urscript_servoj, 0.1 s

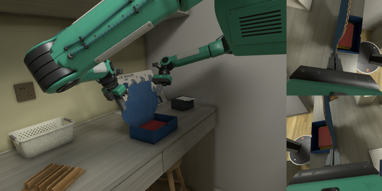R joints 63 28 -79 61 110 -67 -84, 678 -104 169, -16 62 -77, 97 25 0, 2. L joints 52 42 -68 91 77 -64 -37, 615 169 166, 9 -42 -90, -98 -22 0, 2. Torso joints 782. Base. Camera -140 622 412, 78 -59 -22, -62 -78 -8
servoj([1.1059, 0.4803, -1.3839, 1.0701, 1.9280, -1.1758, -1.4579]) # right
rq_move(250) # right
servoj([0.9062, 0.7326, -1.1926, 1.5931, 1.3492, -1.1194, -0.6370]) # left
rq_move(250) # left
set_torso([0.782])
set_base([0.000, 0.000, 0.0000])

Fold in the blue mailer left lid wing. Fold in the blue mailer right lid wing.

servoj([1.0983, 0.5689, -1.4255, 1.2369, 1.8897, -0.9957, -1.2250]) # right
rq_move(255) # right
servoj([0.8752, 0.7573, -1.1905, 1.6845, 1.2162, -1.0753, -0.3566]) # left
rq_move(255) # left
set_torso([0.781])
set_base([0.000, 0.000, -0.0002])
